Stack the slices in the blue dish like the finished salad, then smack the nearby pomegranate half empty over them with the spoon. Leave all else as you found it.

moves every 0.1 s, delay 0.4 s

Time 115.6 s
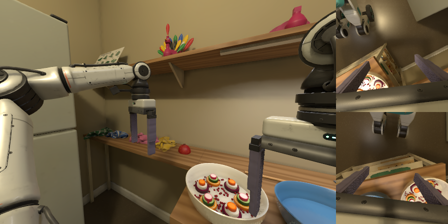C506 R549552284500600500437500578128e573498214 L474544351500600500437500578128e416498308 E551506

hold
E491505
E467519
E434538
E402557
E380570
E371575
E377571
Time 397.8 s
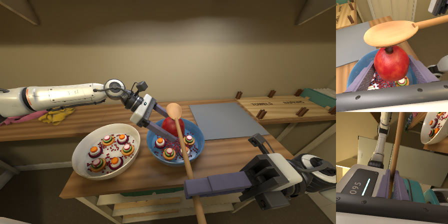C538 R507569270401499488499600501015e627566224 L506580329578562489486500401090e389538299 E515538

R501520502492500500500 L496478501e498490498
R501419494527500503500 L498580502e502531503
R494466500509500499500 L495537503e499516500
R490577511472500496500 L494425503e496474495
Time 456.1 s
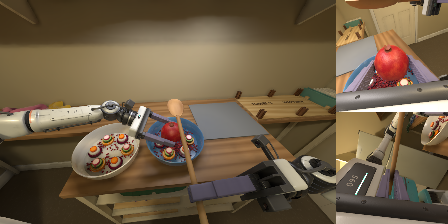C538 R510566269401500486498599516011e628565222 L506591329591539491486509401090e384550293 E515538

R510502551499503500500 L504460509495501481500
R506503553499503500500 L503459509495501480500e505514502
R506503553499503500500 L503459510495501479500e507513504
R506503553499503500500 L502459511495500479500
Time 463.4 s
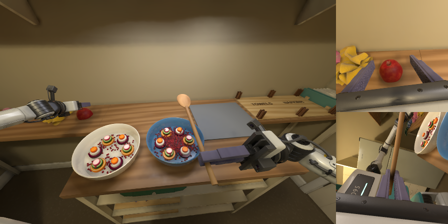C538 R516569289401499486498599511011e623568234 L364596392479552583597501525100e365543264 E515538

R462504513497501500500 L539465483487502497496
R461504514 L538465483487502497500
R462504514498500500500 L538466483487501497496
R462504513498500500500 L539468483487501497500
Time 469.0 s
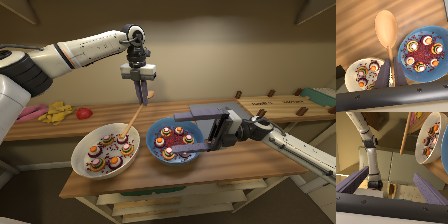C538 R503564303401498487498600500128e613569251 L471576362500600499598500478011e416523311 E515538

L511504506500511500500
L505501503501506500500
hold
hold
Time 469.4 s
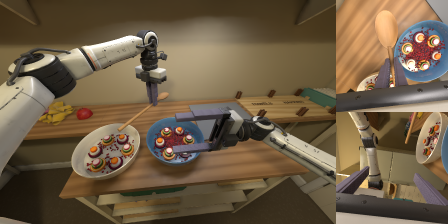C538 R503564303401498487498600500128e613569251 L481580367500600500584499445011e428525315 E515538

L500500500
hold
hold
hold
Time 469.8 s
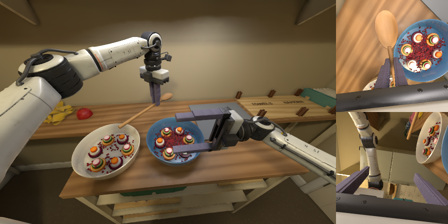C538 R503564303401498487498600500128e613569251 L483581368500600500579500439011e432526315 E515538

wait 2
L499500500
L498500500 B500500498
R501500500 L497500500 B500500496
R502500500 L497500499500499500500 B500500494
R503500500500501500500 L496499499 B500500492
R503500499 L493499500499499500500 B500500489
R503500499500501500500 L491500499499498500500 B500500487
R503500500 L490500499500498500500 B500500486
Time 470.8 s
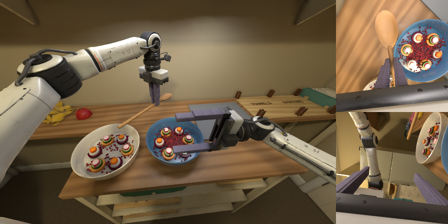C538 R503564303401498487498600500128e613569251 L483581368500600500579500439011e431526315 E515538

R503500500 L487500499500498500500 B500500485
R502500500500501500500 L484499498500497500500 B500500483
R502501500 L483500497500497500500 B500500482
R502500500 L483500498500497500500 B500500480
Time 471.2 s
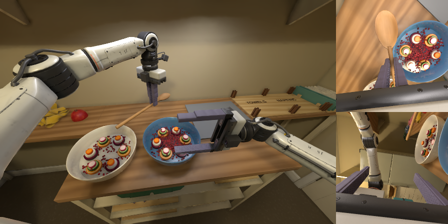C538 R504564303401498488498600500128e614568250 L480581368500600500581499441011e429526315 E515538

R502500500 L481500498500496500500 B500500479
R502500500500501500500 L479499497500496500500 B500500478
L478499496500496500500 B500500478
R501500499 L477500495499496500500 B500500477
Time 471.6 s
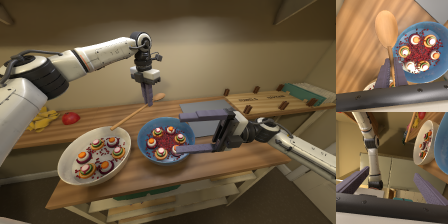C538 R505565303401498489498600500128e615568249 L473581367500600500583500444011e422526314 E515538

L476500495499495500500 B500500477
L476500494500495500500 B500500477
L476500493500496501500 B500500477
L476500493500496501500 B500500477
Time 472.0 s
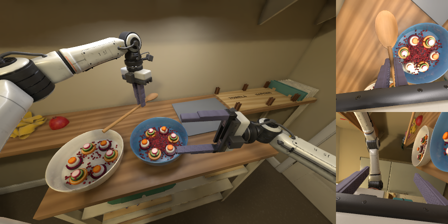C538 R506565303400498490498600500128e616568248 L464581366501600500586500449011e414527311 E515538

L476500494499495500500 B500500477
L476500493499495500500e482498489 B500500478
L477500492500496500500 B500500479
R499500500 L478499492500496500500 B500500480
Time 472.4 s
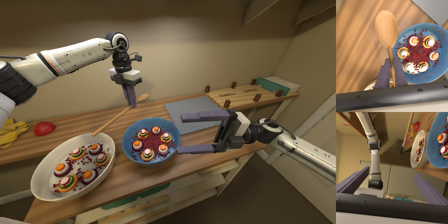C538 R506565303401498490498600500128e616568248 L454581363500600500589500455011e405527308 E515538

L479500492500496500500 B500500481
R498500500 L480500492500496500500 B500500483
R498500500500499500500 L481500492500496500500 B500500484
R498500500 L482500493499496500500 B500500485
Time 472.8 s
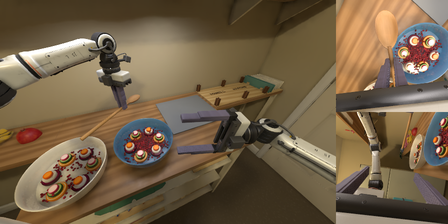C538 R506565303401498490498600500128e616568248 L443581360500600500592500462011e396527303 E515538

R498500500 L484500494499497500500 B500500487
R497500500500499500500 L486499494500498500500 B500500489
R497499500 L487499494500498500500 B500500491
R497500501 L489500494500497500500 B500500494
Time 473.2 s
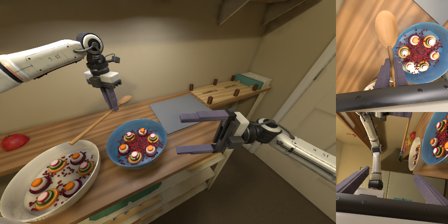C538 R506565303401498490498600500128e615568248 L434581357501600500595500468011e389529298 E515538

R497500501500499500500 L491500495 B500500496
R497500501 L493500497500499501500 B500500497
R498500500 L495500498500499500500
R498500500500499500500 L496500498500499500500
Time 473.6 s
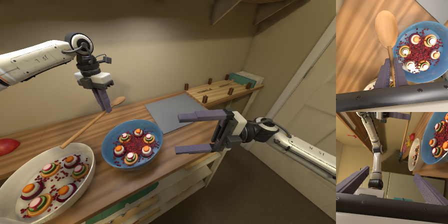C538 R504564303401498488498600500128e615569250 L427581354501600500596499472011e385530294 E515538

R497500500 L496500498500499500500
L498500499
hold
hold
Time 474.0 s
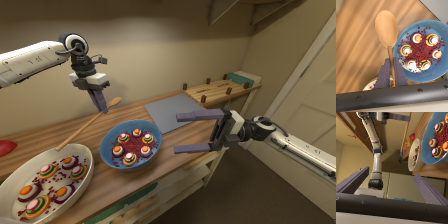C538 R503565303401498487498600500128e614569251 L424581352500600500597500474011e383530292 E515538

R500500500 L502504507500505500500
L505509517500510500500
L509516528500517500500
L513521537500524500500
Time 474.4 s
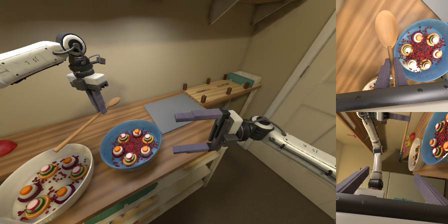C538 R503565303401498486498600500128e613569252 L423581352500600500597500475011e382531291 E515538

L513525541501527500500
L513528540501527500500
L511533534501527500500
L509536528502526501500
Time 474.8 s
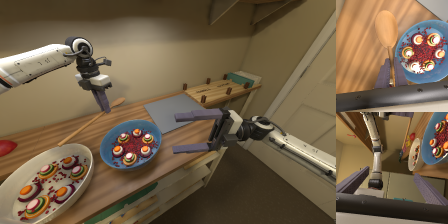C538 R502565303401498486498600500128e613569252 L425585359501600500592499460011e387531296 E515538

L506530520502520500500
L504521513501513500500
L502510507501507500500
L500503502
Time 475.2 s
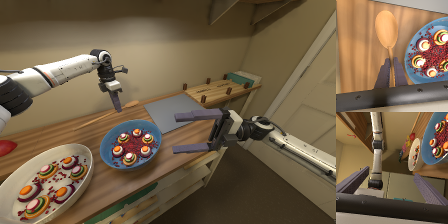C538 R502565303401498486498600500128e613569251 L431597375501600499568499427011e402535307 E515538

hold
hold
L501506500
L501514500
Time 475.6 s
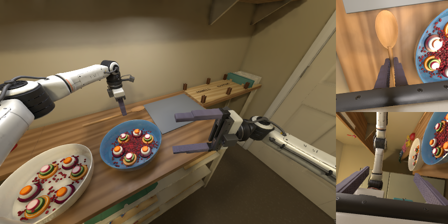C538 R503565303401498486498600500128e613569251 L433607382500600500550500414011e408539311 E515538

L500522500
L500526500
L500523500500499500500
L500518500
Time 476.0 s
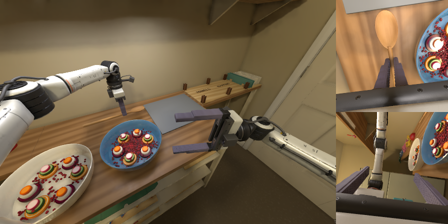C538 R503565303401498486498600500128e613569252 L433608382500600500550500413011e408540311 E515538

L500512500
L500507500500500500525
L500503500
hold
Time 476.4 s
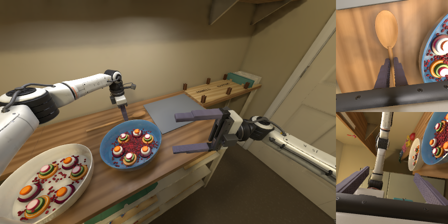C538 R503565303401498486498600500128e613569251 L433618382500600500551500414011e409544311 E515538

hold
hold
hold
L499499500
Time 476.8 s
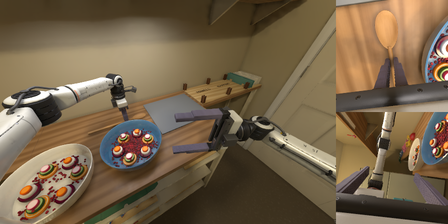C538 R503565303401498486498600500128e613569251 L433622382500600500551500414015e410546311 E515538

L500493500
L500486500
L500475500
L500466500500500500513
L500462498
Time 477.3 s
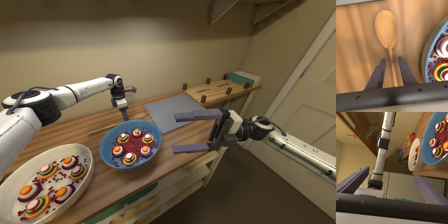C538 R503565303401498486498600500128e613569251 L433622382500600500551500414036e409546311 E515538

L501462493500500500536
L501464484
L501465474499500500525e477482486
L501466467
